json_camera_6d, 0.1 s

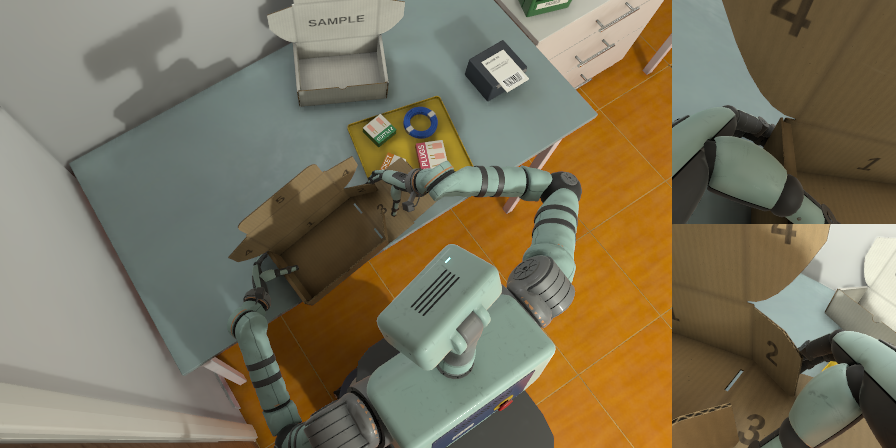R 112 -64 1473, -30 56 77, -59 -74 30, 81, tips 13 -11 103, 18 89 104, 3 89 105. L -131 86 1487, 77 -50 39, 63 52 -57, 81, tips 22 12 102, 18 -89 104, 3 -89 105. Base. Camera 2256, -2 -34 -94
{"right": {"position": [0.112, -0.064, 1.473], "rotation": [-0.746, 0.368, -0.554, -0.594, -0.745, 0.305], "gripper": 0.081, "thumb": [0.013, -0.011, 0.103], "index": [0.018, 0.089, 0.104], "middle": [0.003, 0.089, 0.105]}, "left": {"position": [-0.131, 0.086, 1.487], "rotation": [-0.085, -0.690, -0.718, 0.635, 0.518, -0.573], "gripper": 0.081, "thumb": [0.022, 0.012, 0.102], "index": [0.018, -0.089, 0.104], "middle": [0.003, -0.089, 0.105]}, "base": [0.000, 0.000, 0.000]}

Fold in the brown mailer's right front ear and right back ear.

{"right": {"position": [0.095, -0.045, 1.473], "rotation": [-0.751, 0.375, -0.543, -0.593, -0.745, 0.306], "gripper": 0.081, "thumb": [0.013, -0.011, 0.103], "index": [0.018, 0.089, 0.104], "middle": [0.004, 0.089, 0.105]}, "left": {"position": [-0.131, 0.087, 1.492], "rotation": [-0.082, -0.683, -0.726, 0.636, 0.524, -0.566], "gripper": 0.074, "thumb": [0.012, 0.006, 0.102], "index": [0.018, -0.089, 0.104], "middle": [0.003, -0.089, 0.105]}, "base": [0.000, 0.000, 0.000]}
